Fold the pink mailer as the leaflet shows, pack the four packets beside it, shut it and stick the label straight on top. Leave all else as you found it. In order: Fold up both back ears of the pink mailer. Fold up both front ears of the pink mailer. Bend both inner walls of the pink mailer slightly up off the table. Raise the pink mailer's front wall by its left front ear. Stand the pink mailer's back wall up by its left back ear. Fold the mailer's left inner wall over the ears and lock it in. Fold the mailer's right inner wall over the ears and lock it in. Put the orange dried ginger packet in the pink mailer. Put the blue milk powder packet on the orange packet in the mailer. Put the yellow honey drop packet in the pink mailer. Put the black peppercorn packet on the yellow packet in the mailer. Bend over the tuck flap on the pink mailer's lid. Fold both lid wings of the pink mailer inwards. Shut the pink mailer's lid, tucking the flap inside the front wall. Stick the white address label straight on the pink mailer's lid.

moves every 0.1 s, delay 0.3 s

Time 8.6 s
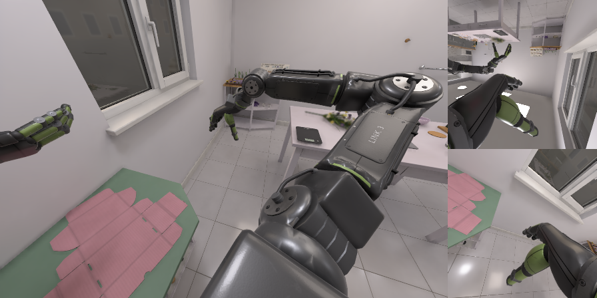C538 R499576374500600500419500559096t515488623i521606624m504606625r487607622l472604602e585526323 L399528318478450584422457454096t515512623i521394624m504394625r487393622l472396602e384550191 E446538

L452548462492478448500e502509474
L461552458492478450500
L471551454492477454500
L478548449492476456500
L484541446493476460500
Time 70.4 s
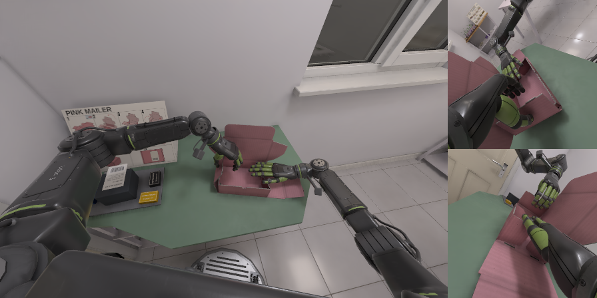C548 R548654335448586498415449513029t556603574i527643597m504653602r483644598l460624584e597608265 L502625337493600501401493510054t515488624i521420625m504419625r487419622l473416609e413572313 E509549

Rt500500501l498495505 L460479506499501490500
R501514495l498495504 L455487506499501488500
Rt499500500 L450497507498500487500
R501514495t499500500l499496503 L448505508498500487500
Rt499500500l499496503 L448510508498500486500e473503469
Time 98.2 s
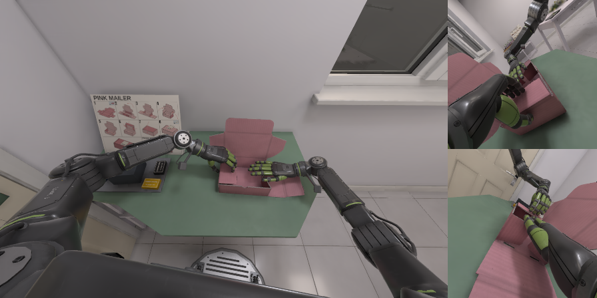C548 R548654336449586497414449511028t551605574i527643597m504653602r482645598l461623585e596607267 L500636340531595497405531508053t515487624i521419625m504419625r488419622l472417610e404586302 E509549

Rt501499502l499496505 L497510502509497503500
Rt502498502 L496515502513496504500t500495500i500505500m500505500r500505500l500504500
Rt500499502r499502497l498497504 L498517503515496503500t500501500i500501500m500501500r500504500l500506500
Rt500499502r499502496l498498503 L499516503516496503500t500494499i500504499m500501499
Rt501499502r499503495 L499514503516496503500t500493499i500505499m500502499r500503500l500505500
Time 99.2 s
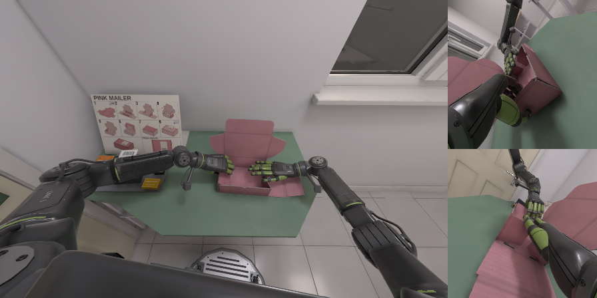C548 R548653336449586497414449510028t552605574i527643597m504653602r482643600l460624584e596607268 L498646343522591536402520508036t515476623i521426625m504425625r488428622l472426609e400588297 E509549

L497504505515497500500t500495499i499506499m500503500r500502500l500503500
Rt500500501 L497502504511496500500t500494499i499508499m500503500r500502500
L496501503505494500500t500494499i500509499m500503500r500502500l500502500
L496500503501495501500t501494499i500510499r500502500l500502500
Rl498497502 L497501503t501494498i500511498m500505499r500503499l500502500
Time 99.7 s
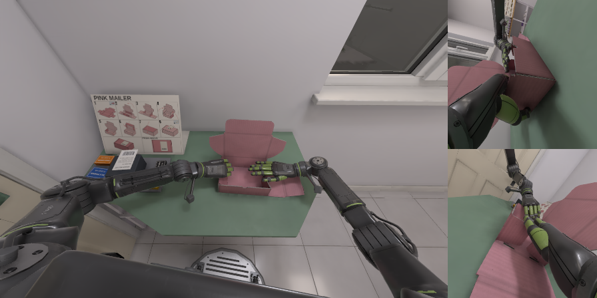C548 R548653336448586498415449510028t551605575i527643597m504653602r483643600l460623586e596607267 L497648346519577561402518508029t516471623i521427625m504428625r488431622l473430609e399599287 E509549

Rt500499500l498497502 Lt501493498i499512498m500506499r500504499l500502500
Rl498497502 Lt501492498l500502500
Rl498497502 Lt501491498i499512498m500505499
Rt501500501l498497501 L497501503t502489497i499512497m500506498r500504499l500502500
Rt504499501l498498500 L497503503t502488496i499513497m500507498l500502500
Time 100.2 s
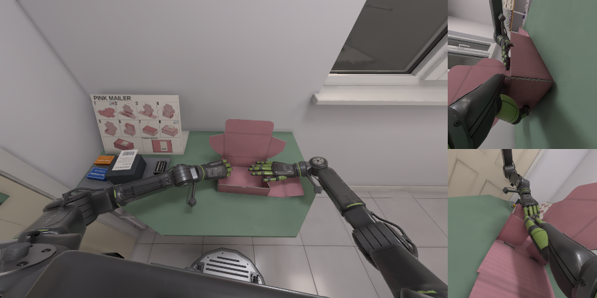C548 R547653336448586499415449510028t550605574i527643597m504653602r483643600l460623586e596607267 L497649346516576564402518504022t515467622i521430625m504430625r488432622l473433609e399602285 E509549

Rt502499501l498499499 L498506503t502487496i499514497l500502500
Rt500499501l498499499 L498508502t503487496m500507498r500505499
Rl498499499 L498510502t504486495l500502500
Rt500500501l498500498 L498511502t505484495i500512496m500506498
Rl498500498 L498512502t505483494r501504499
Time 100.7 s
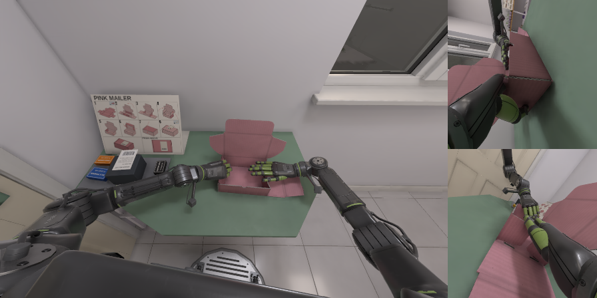C548 R548653336449586499415449510028t551605574i527643597m504653602r483643600l460624584e596607267 L496649346516575564402518504016t514465622i521434625m504433625r487434621l472435609e400602285 E509549

Rl498500497 L498513502t506482494i500511497r501505499l501503499
Rt501499501 Lt504481493i499512496m501506498r501503499
R500510499l498500497 Lt505480492i499513496r500503499
Rr500501498l499500498 L499512502500500500500r500503499l500501500
Rt502497503r499501498 Lt505479491m500505498
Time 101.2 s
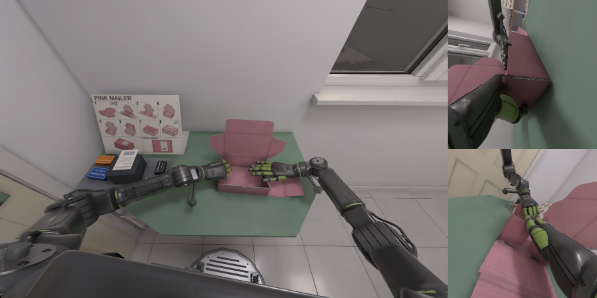C548 R548654336449586497415449511026t550607573i527643597m504653602r483643600l459626581e596607268 L496650347515575564402517503012t513464622i521437625m504436624r488435621l472435609e400602285 E509549

Rt501497504l502498504 Lt506478491i500512495m500505498
Rr498501497l502498505
Rt500498505r498501497 L499512503502501501500t503490496i500506498m500502499r500501500l500501500
Rt500498505r498502496l501499503 L499513503504500502500t500501500i500499500m500499500r500499500l500499500
Rr498502495 L500514504505500502500t500502500i500498500m500498500r500498500l500498500
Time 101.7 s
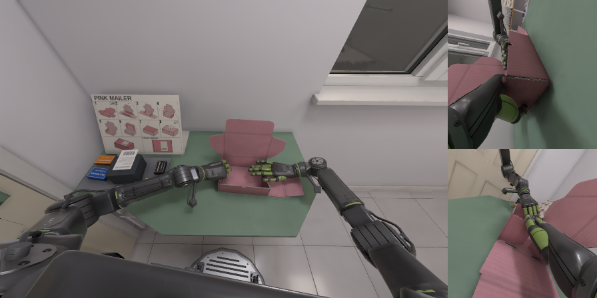C548 R548654336449586495415449512027t550606572i527643597m504653602r484644599l458625581e596607268 L496650347515576564402517502010t512463621i521439624m504437624r487436621l472435609e400603285 E509549

Rt499497504r498502495l501499502 L500514504507500503500
Rl501497504 L500514504508500504500
Rt502497502r500501500l500496505 L499514504508500504500m500501500
Rt502499502r501498504l500496505 L499514504507500503500m500501500
Rt502499502r501499503l500496505 L499515504506500503500t500497499
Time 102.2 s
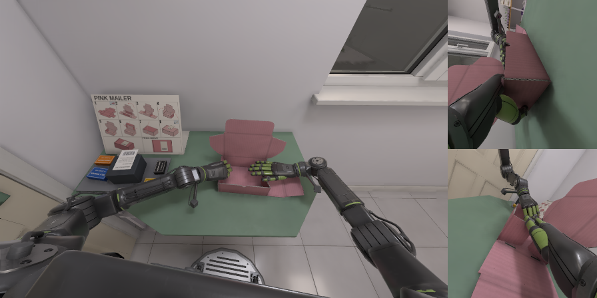C548 R548654336449586496415449512028t549605575i527643597m504653602r481645596l460626582e596607268 L497650347512573567401514502016t512467622i521437624m504435624r487434621l472433609e402605283 E509549

Rt501499501r501499501 L499515503
Rt502498501l499496505 Lt499496499
Rt503498501
Rt502499501 Lt499495499
hold
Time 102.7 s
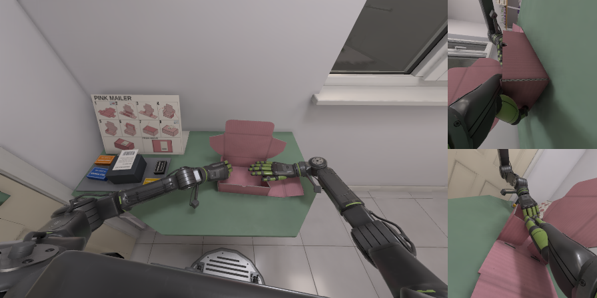C548 R548654336449586497415449512027t548606575i527643597m504653602r482644598l461623585e596607268 L497650348510571569401512503016t513467622i521437624m504436624r487434621l472433609e403606283 E509549

Rl499496504 Lt500495499
Lt501498500i500497501m500498501l500502500
Rt501499501l498496504 L499514503506500501500t503505502i500501501m500502501r500504500l500505500
Rt501499501l498498502 Lt503506502l500505500
Li500503501m500504501r500504500l500506500
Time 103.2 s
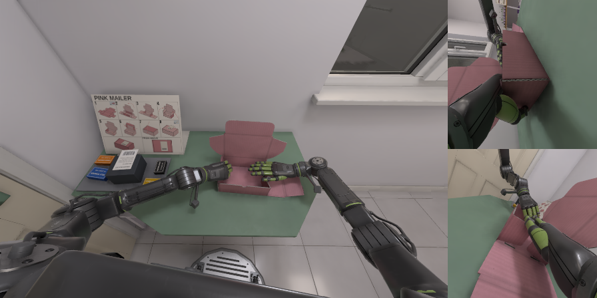C548 R548654336449586497415449511027t549606575i527643597m504653602r482645597l461622586e596607268 L497650348510571569401511503015t512467622i521437624m504436624r487434621l472433609e403606283 E509549

Rl498498502 Li500504500m500504500r500504500l500505500
Rl498498502 Li500505500m500505500r500504500l500505500
Li500506500m500501500r500504500l500501500
Rl499498502 Lt500498500i500501500r500506500l501501500
Rt501499501 Lt501483496i500508497m500504498r500502500l501502499
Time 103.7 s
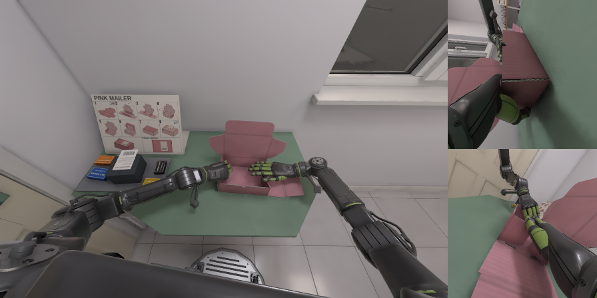C548 R548654336449586497415449511027t548606574i527643597m504653602r482645597l460622586e596607268 L497650348511571570401512503018t515473624i521440626m504439625r487439621l472440609e403606283 E509549

Lt503470489i499515493m500508496r501504499
Lt504464483i499519491m501510495r501506498
hold
L496514503t505464483i499520491m501511496
L495514503
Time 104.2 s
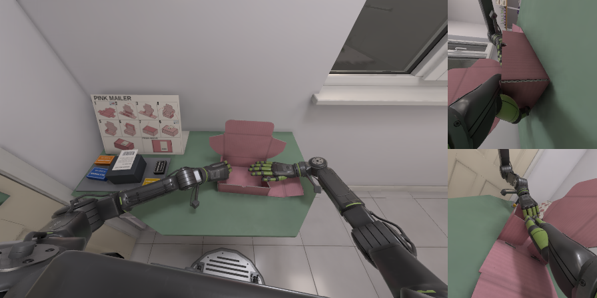C548 R548654336449586497415449511027t548606574i527643597m504653602r482645597l460623585e596607268 L497650348511571570401511503012t515469624i521443625m504442625r487441622l472442609e403606283 E509549

Rl500498502
hold
Rt501499502
Rl500498503
Rl499497503
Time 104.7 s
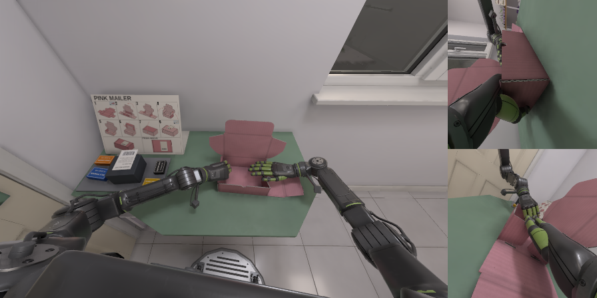C548 R548654336449586497415449511027t548606574i527643597m504653602r482645597l460623585e596607268 L497650348510570570401511503010t515468624i521444625m505443625r487442622l473442609e402606283 E509549

Rl499497503 Lt504466484i498518492m500509496
Rl499497503 L496509503501501500500t502483494i499509497m500505498r500503499l500501500
L497501503497502498500t500501500i501500500m501500500r500499500l500499500
Rt501498502 L501495502493504496500t501503500i502497500m500497500r500497500l500497500
Rt502498502 L504492499489505496500t500505500i501493500m500494500r500495500
Rl499498503 L507490497486506496500t500511500i501485501m500490500r500491500l500487500
Rt501499502 L507490495484506497500t500521500i501474500m500479500r500479500l500478500
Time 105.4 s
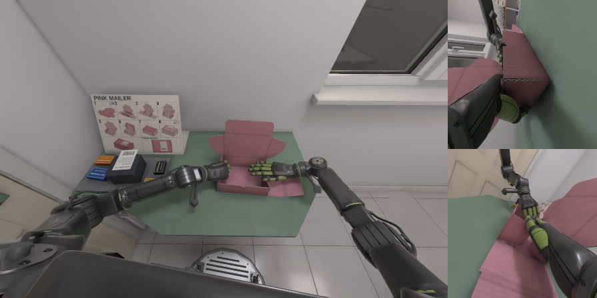C548 R547654336448586497415449511027t549606574i527643597m504653602r482645597l460622585e596607268 L497650347511574567401511504008t515467623i520446624m504444625r487442622l472441609e402604285 E509549

Rl499497504 L506489495484505498500t501519500i500474499l500481500
Rt500499502 L504490496484505498500t500514499i499480497l500488500
Rt501499502 L501489496483505498500t500501500i499497499
L499487497483504498500t500495500i500505501
Rt503498501 L499487497483504497500t500494501i500508502
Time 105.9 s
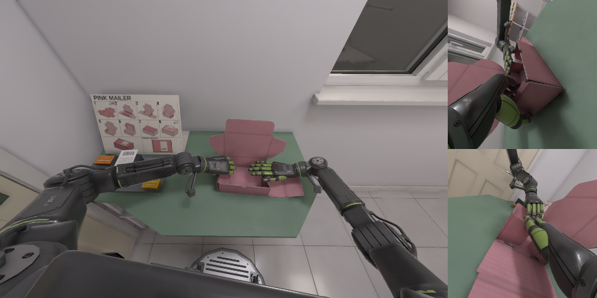C548 R548654336449586497415449511027t550606575i527643597m504653602r482645597l460624584e596607267 L500646344521589541402519509058t515491624i522415625m505421625r487421622l472419609e401587299 E509549

Rt500499501 L499487496483504497500
Rt501499501 L500490496487503498500t500493500m500501500r500504500l500505500
Rt503498501 L501495498494502499500t501487499i500504500m500503500
R501510496 Lt501483498i500506499m500504499
Rt504498501 L501499499t500501500i500499500m500499500r500497500l500496500
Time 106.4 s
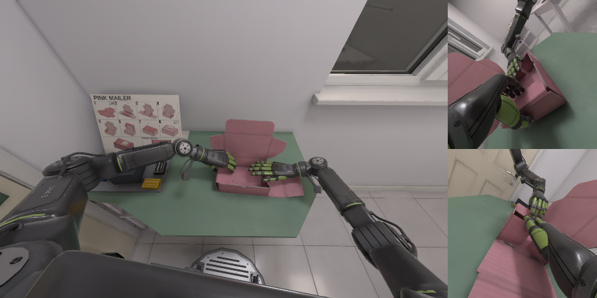C548 R548654336449586497415449511028t551605575i527643597m504653602r482645597l460624584e596607267 L500640342528595511404527510056t515490625i521419625m504419625r487419622l472417610e403584302 E509549

Rt504498501 Li500497500
Lt500507501
Lt500503500
Rt501498502
hold
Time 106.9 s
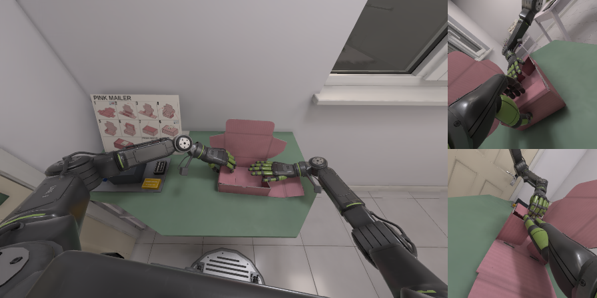C548 R548654336449586497415449511028t553605574i527643597m504653602r482645597l460624584e596607267 L500639341528596507404528510053t515487624i521420625m504420625r487419622l472417610e403584302 E509549

Rt500499502
Rl498496504 Lt501498500
L500500500t500499500i500505500m500504500r500505500l500504500
Rt499499502 L498500500
Rt499499502 L497503501502499500500i500505500m500504500r500505500e496497499
Rl499497504 L497510502509497502500i500505500m499504500r500505500l500503500
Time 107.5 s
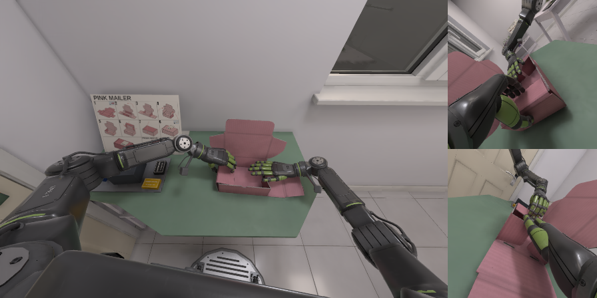C548 R548654336449586497415449511028t552605574i527643597m504653602r482645597l460623585e596607267 L500639341528596508404527510056t515490624i521419625m504419625r487419622l472417610e403584302 E509549

Rt500499502 L498515503514496503500i500501500m499504500r500506500l500503500
Rl500496504 L498516503516496503500t500499500i500501500m500499500r500504500l500505500
Rl500494506 L497518504516496504500t501491500i500504500m500501500l500505500
Rl500495505 L497516505516496503500l500503500
Rl500497503 L498509504516496501500i500506500m500502500r500501500l500502500
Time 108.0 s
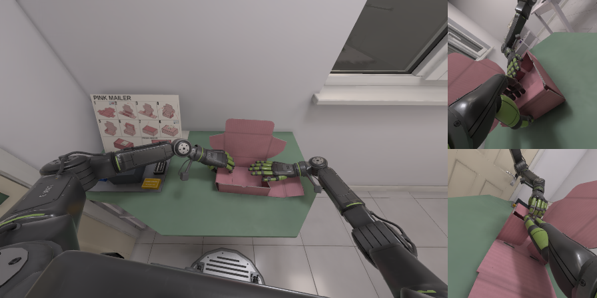C548 R548653336449586498415449511028t550605575i527643597m504653602r482645597l459624584e596607268 L499642343526594523404525510052t515490624i521422625m504424625r487428622l473423610e401583301 E509549

L498506503516497501500t500494499i500506499m500504500r500504500l500504500
L498504503516497501500t500494499i500507499m500505500r500505500l500505500
Rl499498502 L498503503515497500500t500493499i500507499m500505500l500505500
Rt501499501 L497502503512497499500t500493499i499507499m500504499r500503500
L497500502507496499500t500492499i499507499m500504499r500503500l500503500
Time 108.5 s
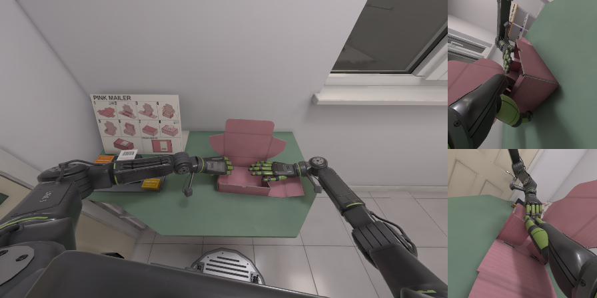C548 R548654336449586497415449511027t550605574i527643597m504653602r482645597l460621586e596607267 L497648345521585548402518510039t516481624i521427625m504426625r487430622l473427610e399588297 E509549

Rl499498502 L498499501503495500500t500492498i499507499m500504499r500504500l500503500
L498500501t500493499i500507499m500505500l500504500
Lt500493499i500506499m500505500r500504499l500504500
Rl499498503 L499501501500499500500t500493499i500506499m500505500r500504499l500504500
Lt501493498i500507499m500505499l500502499
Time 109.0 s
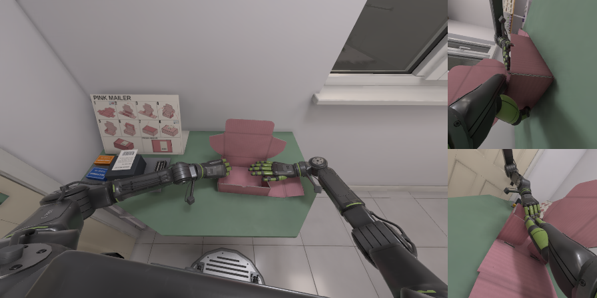C548 R548654336449586497415449511027t550606574i527643597m504653602r482645597l460622585e596607267 L496648347517575564402518505018t516468622i520436624m504434624r487435622l473434610e399599286 E509549

Rl499498503 Lt501492498i500506499m500505500l500503499
Rl499497504 L500501500t501490497i500506499m500504499r501503499
Rl499496505 L500504500t501489496i500506498m500505499
Rl499496505 L500508500t502487496i500507499m500505499r500503499
Rl499497504 L499510500t502486495i500507498r500503499
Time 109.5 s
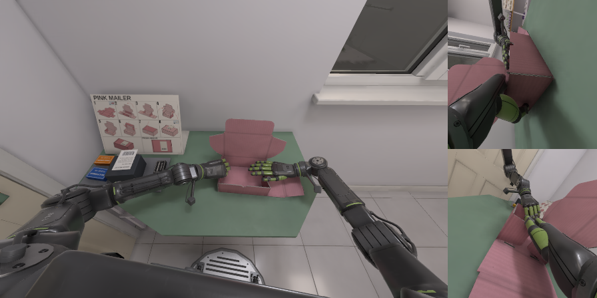C548 R548654336449586497415449511027t550606574i527643597m504653602r482645597l460624584e596607267 L496649347516575564402517505007t516463622i521443624m504440624r487438622l473436609e399599286 E509549

Rl500496504 L499511500t503485495i499508498m501506499
Rl500496505 L499513501t504483494i499509497m501507498
L499513501t505482493i499510496m501507497l502503499
Rl500496504 L499513501t504481493i500511496m500507497l501502500
Rl500494506 Lt504480492i500512495r500503499
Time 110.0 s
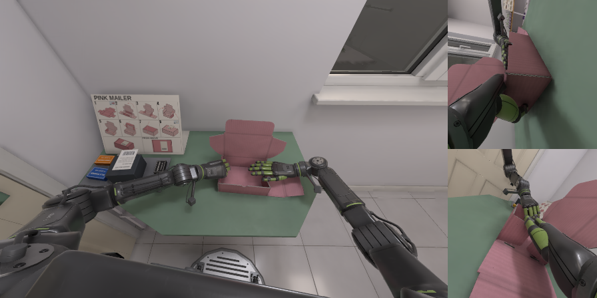C548 R548654336449586498415449511027t549606574i527643597m504653602r482645597l460623585e596607268 L496649348517575564402518505005t514463622i521445624m504442625r487439621l472436609e399600287 E509549

Lt505479492m500508497
Rl499497503 Lt505478491
L499513501500500501500t503486495i499507497m500505498r500502499
L499513502502499502500t501498499i500501499m500501499r500501500l500501500
L500514503504499503500t500502500i500498500m500498500r500498500l500498500
Rl498498502 L500514503505499504500
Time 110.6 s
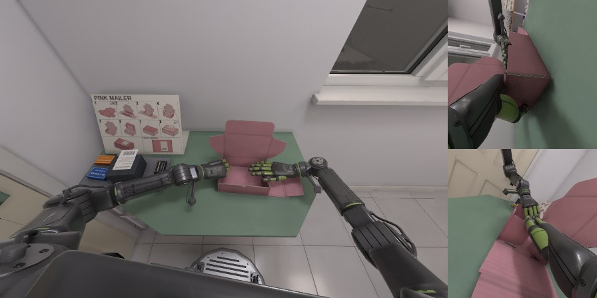C548 R548654336449586497415449511027t549606574i527643597m504653602r482645597l461621587e596607268 L496650348517575564402518505004t513462622i522445624m504442625r487439621l472436610e400600287 E509549

L500512503506499505500
Rl498499501 L500512503507499504500r501500500
L500513503507499504500r500501500
L500513503506499503500
Lt500498500
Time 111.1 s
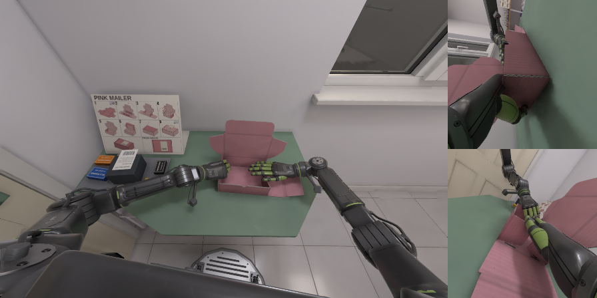C548 R548654336449586497415449511027t549606574i527643597m504653602r482645597l460621586e596607268 L497650348513572568401513504009t513466622i522443624m504440625r487437621l472434610e401603285 E509549

Rl499499502 L499513502505500502500
Rt501498502 Lt500497499
hold
Rl499498502 Lt500496499
Rt502499502l499497503 Lt500496499
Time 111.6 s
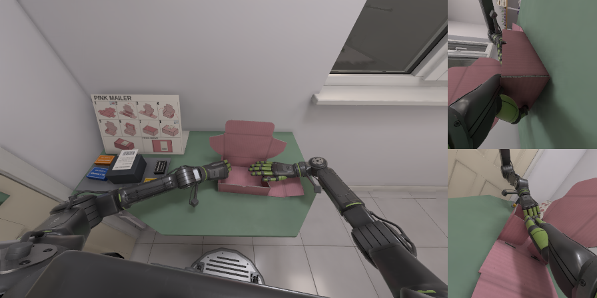C548 R548654336449586497415449511027t549606574i527643597m504653602r482645597l460624584e596607268 L497650349511570570401511504010t513466622i522443624m504440625r487438621l472434610e402604284 E509549

Rt503499502l499496504
Rt502499501l499497503
Rt502499501l499497503
Rt501499500l498498502 Lt502504502i499502501m500505500r500504500l501507500
Rt503499500l498498501 Lt502505502
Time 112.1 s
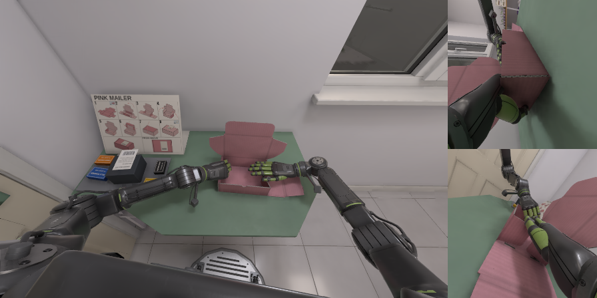C548 R548653336449586498415449511028t550605575i527643597m504653602r482645597l461623585e596607268 L497650349511570570401511504009t513466622i522443624m504440625r487438621l472434610e402604285 E509549

Rl497498501 Li499503501m500505500r500505500l500507500
Rl497498501 Li500505500m501500500r500505500l500506499
Rl497498500 Lt500497499i500501499m501501499r500509500l500502499
Rt502499501l497499499 Lt502482495i500508496m501505498r501503499l501503499
Rl497499498 Lt504469488i499514493m500509496r501506498
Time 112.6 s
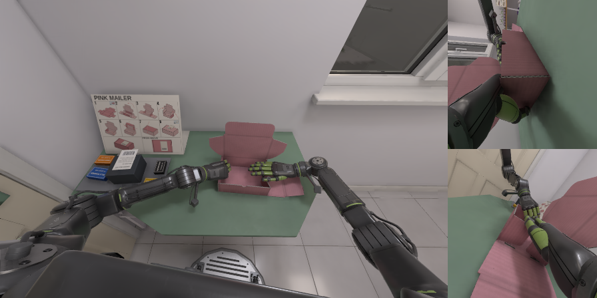C548 R548653336449586498414449510027t550605575i527643597m504653602r482645597l461623586e596607268 L497650349511570570401511505011t515470624i521445626m504444626r487442622l472440610e402604285 E509549

Rl497500498 Lt505464483i499517491m500510495r502508497
Rt502499501l497500497 Lr501506497
Rl498499498 L497513502t505464482i499518491m501510495r501506497
Rl499499500 L496513502r501507497
Rt502497503l500499500 Lr501506498
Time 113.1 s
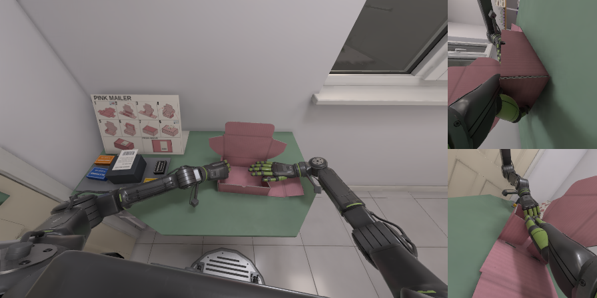C548 R548654336449586497414449512026t549607573i527643597m504653602r482645597l459623584e596607268 L497650349511570570401511505004t515466624i520449624m504446625r487445622l472442609e402604284 E509549

Rt502497504l500500501
L495513502
Rl500499502
Rt501497504l501499502
Rt501497504l501499502
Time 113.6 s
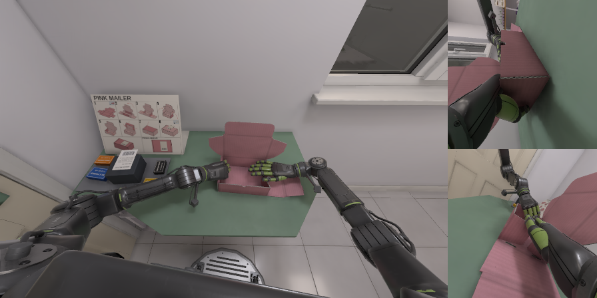C548 R548654336449586495415449513027t550606573i527643597m504653602r482645597l459623582e595607268 L497650348511570570401510505004t514466623i519448624m505446625r487444622l472442609e402604284 E509549

R500504498t501497505l501499503 L496512502
R503495498 L496510502
R509485497t501498504 L496509502
R520476494t501498502l500499502
R531472492t503500498l500501500 L496508502
R536472491t504501497
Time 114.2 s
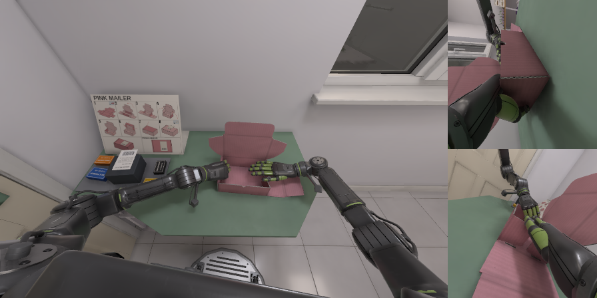C548 R549652335449586495414450513029t550604577i527643597m504653602r482645597l460623585e598606266 L497650348510570570401510505004t515466623i519448624m505446625r487444622l472442609e402604284 E509549

R531475492t505501497
R516486495l500501499
R504496499
Rt501500499
Rt500500499
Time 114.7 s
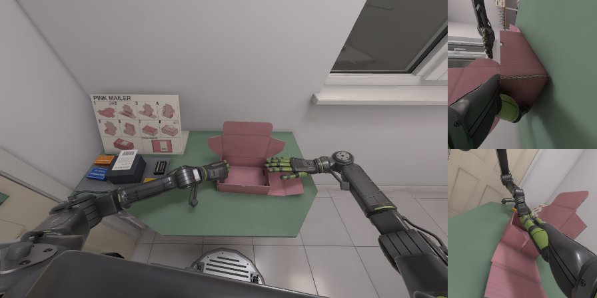C548 R564639331450586495414450513029t555604575i527643597m504653602r482645597l460623585e607601261 L496650348510570570401510505004t515466623i519448624m505446625r487445622l472443609e401604284 E509549

Rl500500499
hold
hold
R499500501l500501499
hold
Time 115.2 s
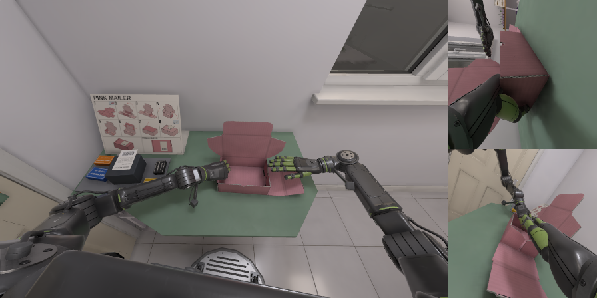C548 R565639331449586495414450513029t556604574i527643597m504653602r482645597l460624584e607601261 L496650348511570570401510505004t515466623i519448624m505446625r487445622l472443609e401604284 E509549

Rl500501499
Rl500501498
hold
Rt506497502i500498503m500499501l499502498
Rt521476515i498488512m500491508r501497504l500501498
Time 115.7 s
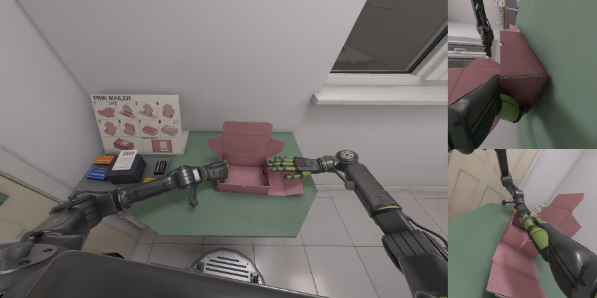C548 R565639331449586495414450513029t556604574i527643597m504653602r482645597l460623585e607601261 L496650348510570570401510505004t515466623i519448624m505446625r487445622l472443609e401604284 E509549

Rt519446534i496476521m500478517r502488511l502498503
Rt492420546i495468523m500468518r504476518l506490511
Rt447409537m500467514r504475516l510483516
Rt442434519i498484508m500475508r503477512l508487512
Rt462462502m500486503r501485507l505493506
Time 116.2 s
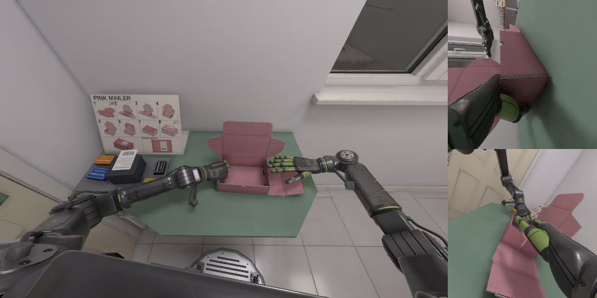C548 R565639331449586495414450513047t577571596i524627613m504638614r484637605l461622586e607601261 L496650348510570570401510505004t515466623i519448624m505446625r487445622l472443609e401604284 E509549

Rt487484496r500490504l503495503
Rt493494498r500495502
hold
Rt496503501i500496501m500497500r500497500l500499501
R503499500t499516501i500486501m500487500r500488500l500492505
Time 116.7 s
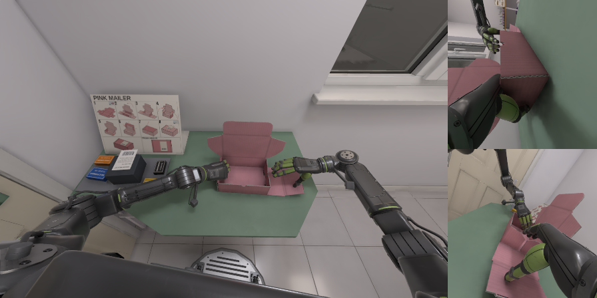C548 R565639331449586495414450513096t520489624i521606624m504607625r487608621l471605602e607601261 L496650348510570570401510505004t515466623i519448624m505446625r487445622l472443609e401604284 E509549

R509499500501500501500t500511501i500486501e504496500
R513500500502500502500t500512500i500489500m500488500r500489500e504495499
R514501499502500501500t500510499i500489499m500488500r500489500l501492503
R513500499502500501500t500512500i500489500m500488500r500488500l500492503
R512500500502501501500t500514500i500488500m500488500r500488500l500491502
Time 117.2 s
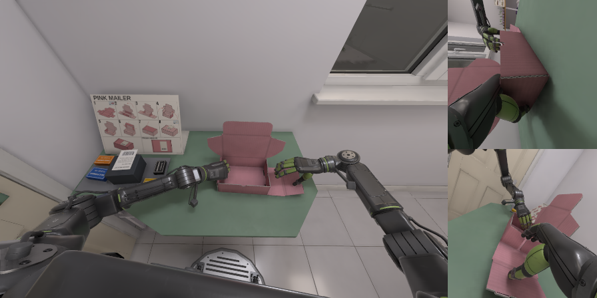C548 R568639331449586496415449512078t516500625i521592626m504595625r487596622l472597606e608600261 L496650348511570570401510505004t515466623i519448624m505446625r487445622l472443609e401604284 E509549

R512500500501501501500t500512500i500488500m500488500r500488500l500486501
R513500499501500501500t500510500i500488500m500488500r500488500l500488500
R513500500502500501500t500509500i500495500m500489500r500488500l500489500
R513500500502500501500t500507500i500495500m500495500r500494500l500495500
R512500500501500501500t500502500m500496500r500496500l500495500
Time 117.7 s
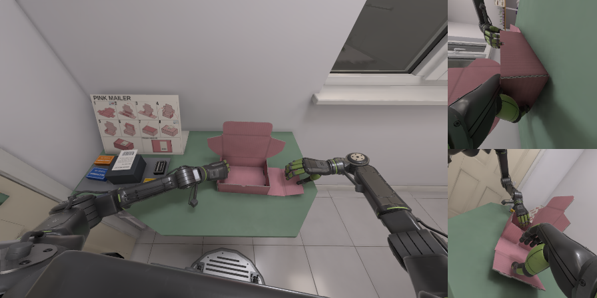C548 R575639331446584499416447511042t515518624i521574625m504577625r487578622l472581610e609599262 L496650348510570570401510505004t515466623i519448624m505446625r487445622l472443609e401604284 E509549

R512500500501500501500t500499500i500499500m499500500l500496500
R513500500502500501500t500506498i500496499m500497499
R513499500502500501500t500501500i500499500m499500500
R513500499502500501500t500507499i500496500m500498500
R512500499501501501500t501510498i500495499m500497500
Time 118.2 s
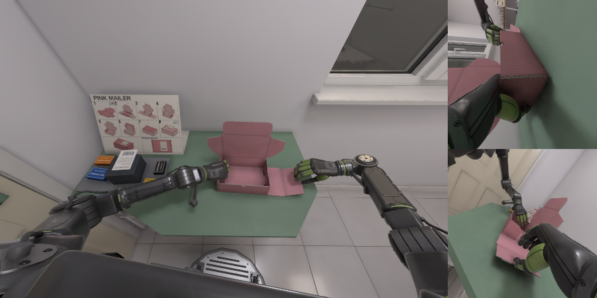C548 R582640331444583502417444510029t515524624i521568625m504568625r487568622l472571609e609597263 L496650348510570570401510505004t515466623i519448624m505446625r487445622l472443609e401604284 E509549

R512500500501501501500t500499500i500501500m501500500
R512500500502500501500m500501500
R508500500t499493502
hold
R500499500500500500500
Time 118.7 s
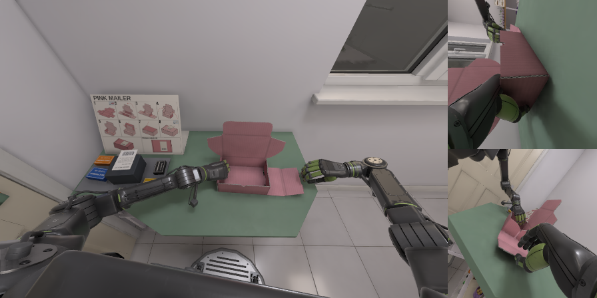C548 R590640331442581505419442509019t516531623i521564625m504566625r487568622l472571609e609595266 L496650348510570570401510505004t515466623i519448624m505446625r487445622l472443609e401604284 E509549

hold
hold
R493505502
R485514505500499500500
R481516505
